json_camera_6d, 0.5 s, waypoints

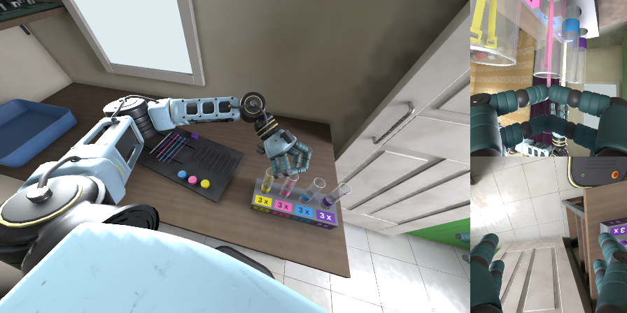R 466 181 252, 0 60 80, -90 -35 26, 112, tips 19 -66 131, 19 66 131, -19 66 131, -19 -66 131. L 178 49 416, 61 80 1, 70 -54 46, 0, tips 19 6 110, 19 -7 110, -19 -6 109, -19 5 108. Base. Head 26 53. Camera 561, 0 -59 -80
{"right": {"position": [0.466, 0.181, 0.252], "rotation": [-0.439, 0.722, -0.536, -0.899, -0.353, 0.260], "gripper": 0.112, "thumb": [0.019, -0.066, 0.131], "index": [0.019, 0.066, 0.131], "middle": [-0.019, 0.066, 0.131], "ring": [-0.019, -0.066, 0.131]}, "left": {"position": [0.178, 0.049, 0.416], "rotation": [-0.370, 0.274, 0.888, 0.704, -0.540, 0.460], "gripper": 0.000, "thumb": [0.019, 0.006, 0.110], "index": [0.019, -0.007, 0.110], "middle": [-0.019, -0.006, 0.109], "ring": [-0.019, 0.005, 0.108]}, "base": [0.000, 0.000, 0.000], "head": [0.454, 0.933]}

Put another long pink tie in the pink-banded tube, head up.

{"right": {"position": [0.466, 0.181, 0.252], "rotation": [-0.439, 0.722, -0.535, -0.899, -0.353, 0.261], "gripper": 0.112, "thumb": [0.019, -0.066, 0.131], "index": [0.019, 0.066, 0.131], "middle": [-0.019, 0.066, 0.131], "ring": [-0.019, -0.066, 0.131]}, "left": {"position": [0.177, 0.050, 0.417], "rotation": [-0.374, 0.271, 0.887, 0.703, -0.541, 0.462], "gripper": 0.000, "thumb": [0.019, 0.003, 0.108], "index": [0.019, -0.002, 0.106], "middle": [-0.019, -0.002, 0.106], "ring": [-0.019, 0.001, 0.105]}, "base": [0.000, 0.000, 0.000], "head": [0.454, 0.933]}
